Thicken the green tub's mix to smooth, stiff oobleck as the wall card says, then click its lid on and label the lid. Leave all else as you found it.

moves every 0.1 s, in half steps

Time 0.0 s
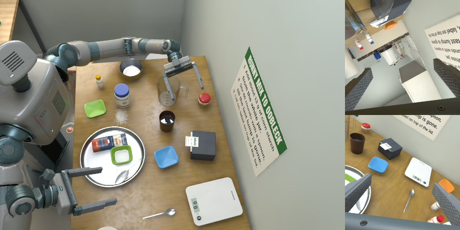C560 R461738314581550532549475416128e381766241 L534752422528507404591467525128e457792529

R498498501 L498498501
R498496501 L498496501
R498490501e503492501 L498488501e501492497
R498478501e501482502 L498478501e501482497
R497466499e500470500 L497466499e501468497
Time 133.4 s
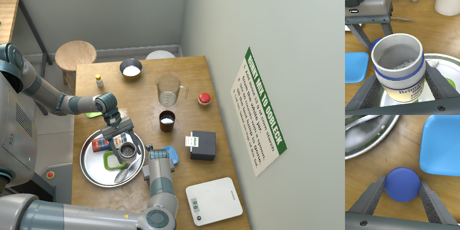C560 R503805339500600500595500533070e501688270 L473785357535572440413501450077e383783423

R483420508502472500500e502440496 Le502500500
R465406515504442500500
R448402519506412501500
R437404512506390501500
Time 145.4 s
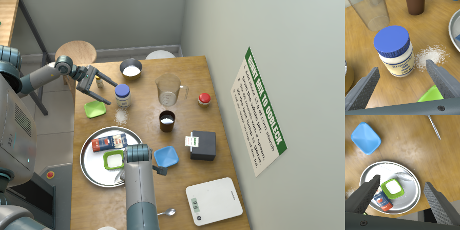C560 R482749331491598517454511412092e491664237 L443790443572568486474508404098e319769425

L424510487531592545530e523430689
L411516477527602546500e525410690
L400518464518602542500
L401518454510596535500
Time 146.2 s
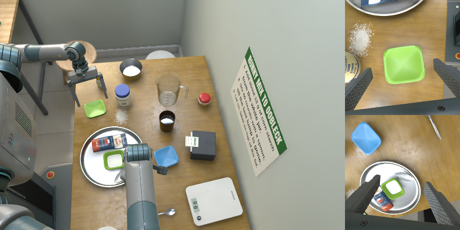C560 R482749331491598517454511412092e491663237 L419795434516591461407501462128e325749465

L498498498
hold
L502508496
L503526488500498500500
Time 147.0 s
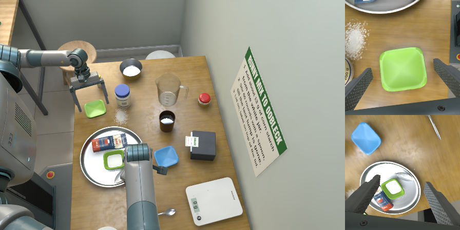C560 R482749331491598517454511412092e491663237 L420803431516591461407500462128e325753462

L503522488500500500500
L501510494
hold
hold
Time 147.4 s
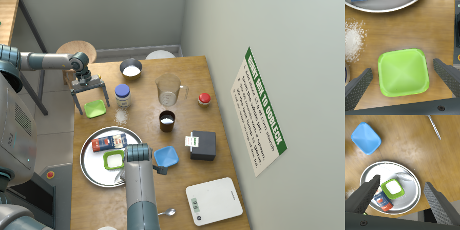C560 R482749331491598517454511412092e491663237 L421806430516591461407500462128e326754460

L498498498500500500467
hold
hold
hold
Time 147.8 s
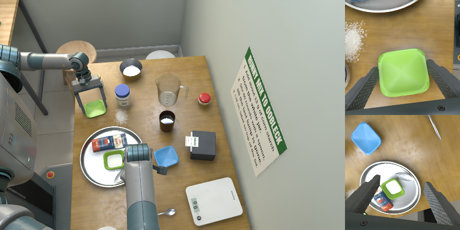C560 R482749331491598517454511412092e491663237 L421806429516591461407500462102e326754460

hold
hold
L498484500500500500490
L502466498
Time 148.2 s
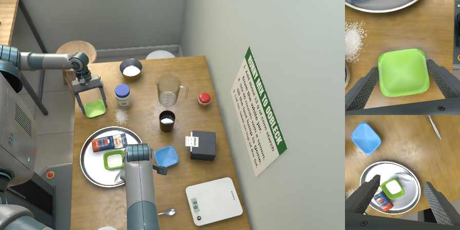C560 R482749331491598517454511412092e491663237 L421805429516590460407500462102e326754460

L513446487
L529436471500502500500
L559442442500504500500
L586456415500506500500
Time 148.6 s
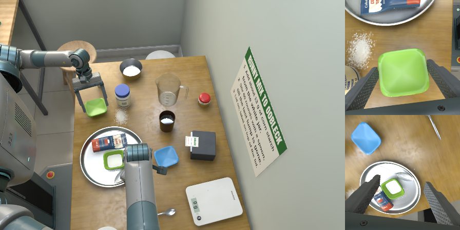C560 R482749331491598517454511412092e491663237 L425796425515591461407500463101e333755464

L604468391500508500500e667562498
L605472379500508500500e676552493
L595474368498508498500e674550469
L584476359498508498500e668542455
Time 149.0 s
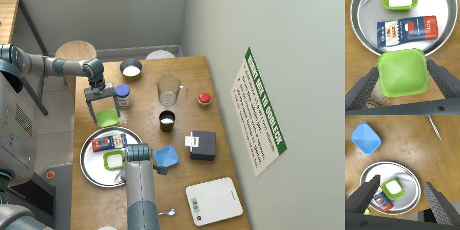C560 R482749331491598517454511412092e491663237 L443791406513591461406499467101e362765462

L575478348498508498500e663540438
L567478343500510498500e657538418
L560478339500510500500
L556478338500508500500
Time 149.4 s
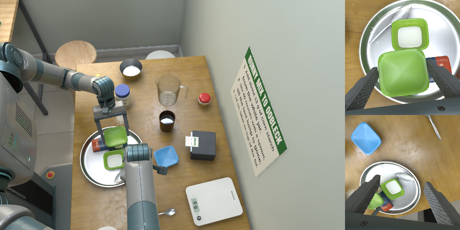C560 R482749331491598517454511412092e491663237 L455788380511591460404500473101e390772449

L545480343498508500500
L527484349498506498500
L504488363498506498500
L484492379500506498500
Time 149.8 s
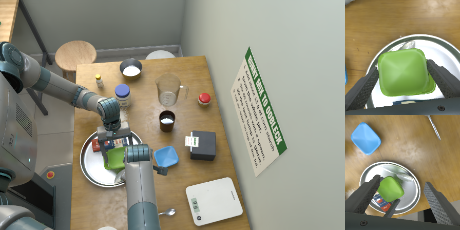C560 R482749331491598517454511412092e491663237 L461785353509591459403499477101e406776427

L477494408
L480496436
L487498467498502500500
hold
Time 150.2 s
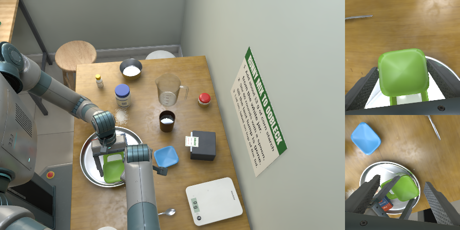C560 R482749331491598517454511412092e491663237 L458785340509591459402500478101e409778417

L496498498
hold
hold
hold
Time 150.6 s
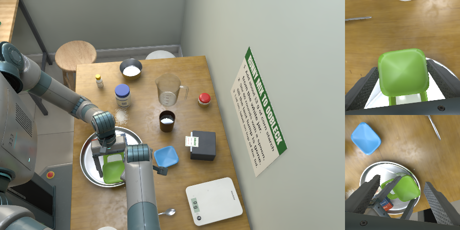C560 R482749331491598517454511412092e491663237 L458785340509590458402500479101e409778417

hold
hold
hold
hold
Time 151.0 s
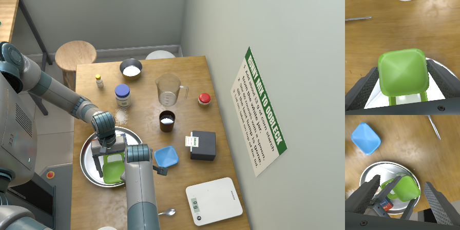C560 R482749331491598517454511412092e491663237 L458785340509590458402500479101e409778417

L495502511
L492508523
L488516543
L484524562500502500500
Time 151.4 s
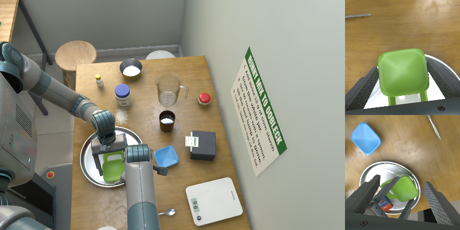C560 R482749331491598517454511412092e491663237 L457786343509590458402500479101e407778420

L479530576
L478534581502502500500
L482536566
L487534548
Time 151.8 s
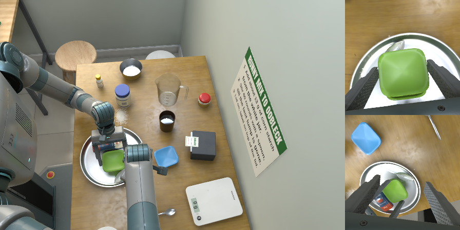C560 R482749331491598517454511412092e491663237 L454792356508591459402500480101e397778432

L492534525
L495532511
L498528502
L498524500
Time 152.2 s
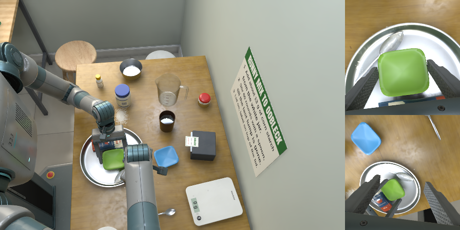C560 R482749331491598517454511412092e491663237 L453797359509591458402500480102e392778435

L498524500
L498522500
L498520502502500500500
hold
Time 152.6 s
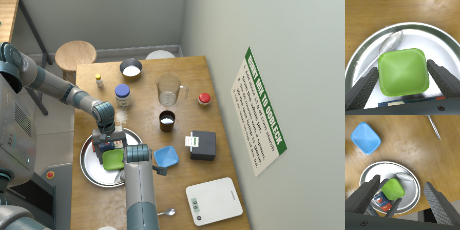C560 R482749331491598517454511412092e491663237 L453798358509590458402500480101e392778435

hold
hold
L498516502
L498514502
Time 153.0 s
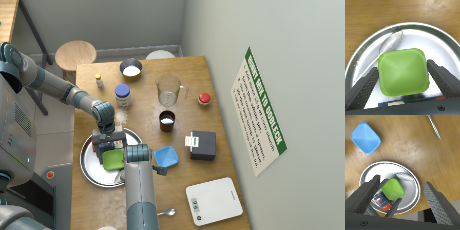C560 R482749331491598517454511412092e491664237 L453798358509590458402500480101e392778435

L498506502
L498498502
L498492502
L498484502
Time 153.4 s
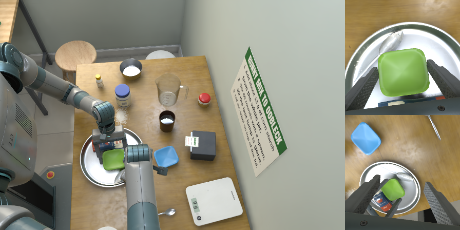C560 R482749331491598517454511412092e491664237 L453798359508591459402500480101e392778435

L498482500
L498484500
L498490500
hold
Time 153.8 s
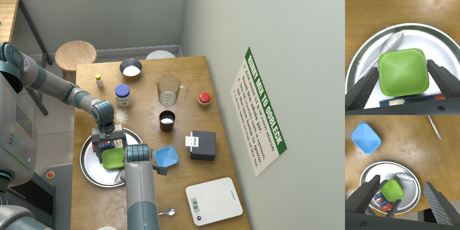C560 R482749331491598517454511412092e491663237 L453795359509591459402500480101e394778435

hold
hold
L498510500e497496508
L498518500
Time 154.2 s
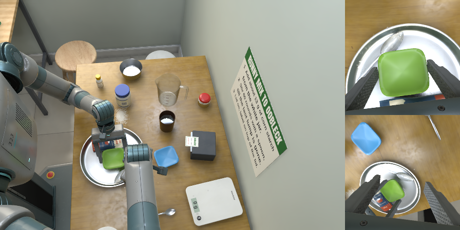C560 R482749331491598517454511412092e491663237 L454795359509591459402500480101e394778435

L496518500
L498510500500500500520
L498502500
hold
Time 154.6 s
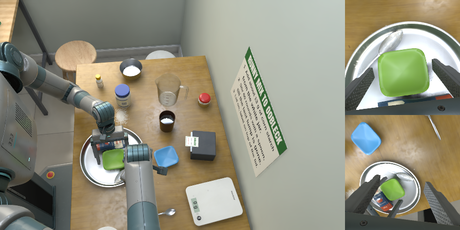C560 R482749331491598517454511412092e491663237 L453798359508591459402500480121e392777436

hold
L498496500
L498480500
L502460504
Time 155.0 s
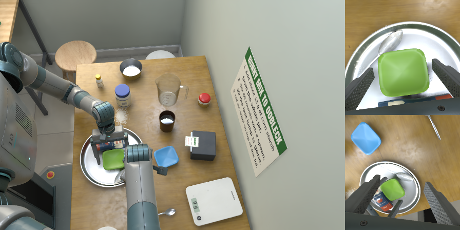C560 R482749331491598517454511412092e491663237 L453797359508591459402500480121e393777436

L518444516500502496500
L536440535499504492500
L568452562499506486500
L594468581498508478500
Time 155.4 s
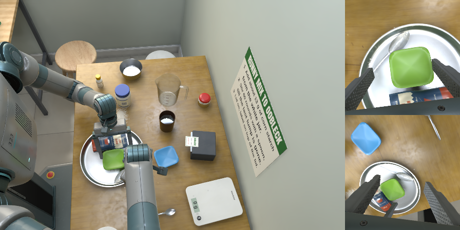C560 R482749331491598517454511412092e491663237 L459788363511590459402504482121e399774439

L622482590499512466500
L635486587501516452460
L648490578504518437460
L658490569509520427460
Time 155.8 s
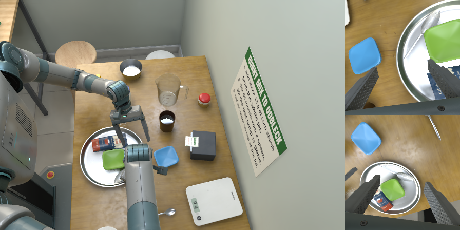C560 R482749331491598517454511412092e491663237 L481785378529585457404527490088e401768450

L661492562512520420460
L660492554518520418460e484494520
L650496531524518415473e484508498
L636498509528514415500e485520475
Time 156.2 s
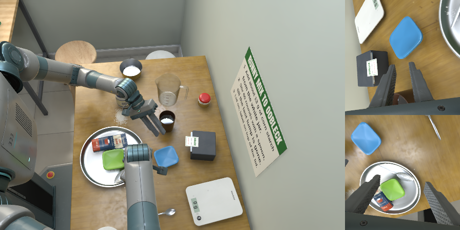C560 R482749331491598517454511412092e491663237 L509784387560568458426567505024e398767454

L603500490527510427500e484530459
L571500483523504443500e486528457
L537500484515502464500e491520469
hold
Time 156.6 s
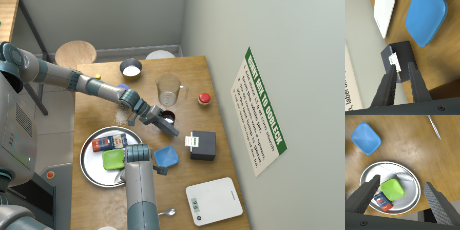C560 R482749331491598517454511412092e491663237 L524785386579549463455587519024e396771448

hold
hold
hold
hold
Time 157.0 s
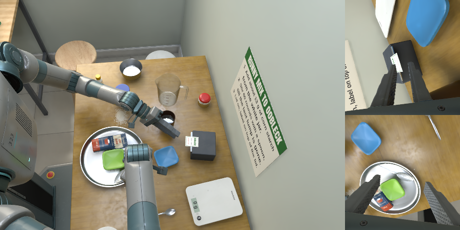C560 R482749331491598517454511412092e491663237 L524785385580547463458588520024e396771448

hold
L498498498
hold
hold
